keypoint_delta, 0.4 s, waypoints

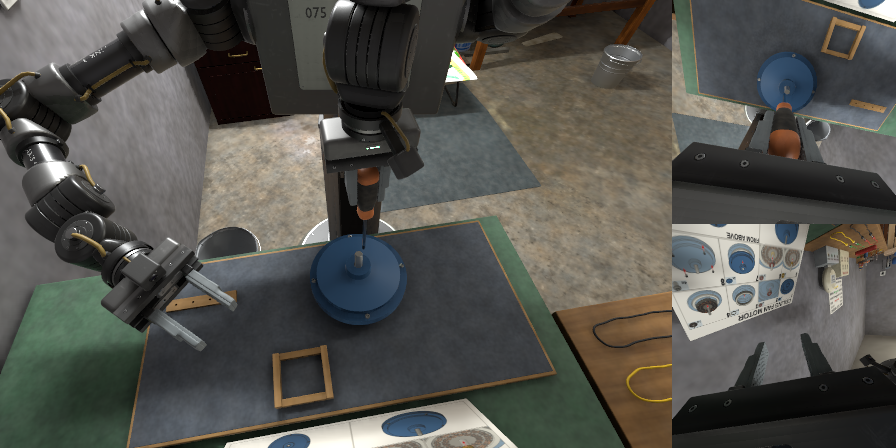R -169 397 143, 86 6 -51, 51 0 86, 46. L 30 366 316, 1 100 0, -99 1 -15, 29. Base. Camera 672, -3 81 58, 100 4 0

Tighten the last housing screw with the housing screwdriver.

R500500500 L539528505539499492461499512 B500500500
